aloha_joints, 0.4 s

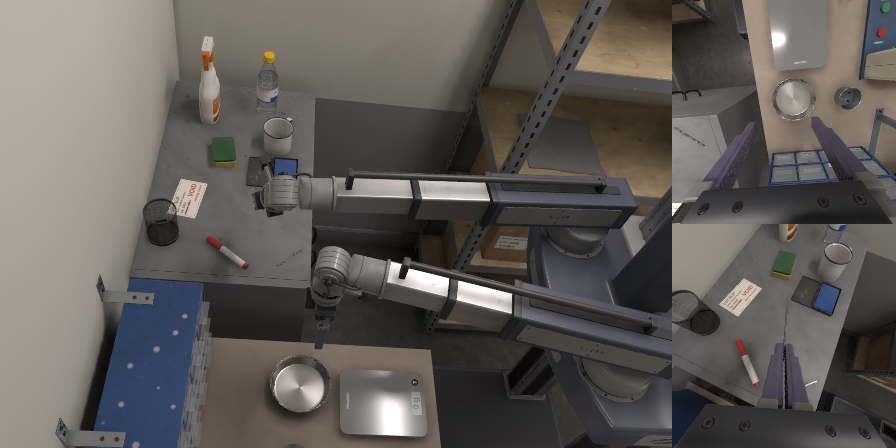R joints -4 143 143 -35 -81 -103, 783 -255 1072, 20 -55 -81, -94 -34 0, 2. L joints -12 98 98 0 -90 12, 634 47 1027, 0 0 -100, 0 100 0, 80. Torso joints 776. Camera 756 697 2229, -10 -61 -78, -99 0 13
[-0.207, 0.098, 0.098, -0.001, -1.571, 0.207, 1.00, -0.066, 0.143, 0.143, -0.603, -1.406, -1.806, 0.03, 0.776]

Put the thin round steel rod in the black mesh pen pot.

[-0.207, 0.098, 0.098, -0.001, -1.571, 0.207, 1.00, -0.070, 0.151, 0.151, -0.579, -1.258, -1.475, 0.00, 0.776]
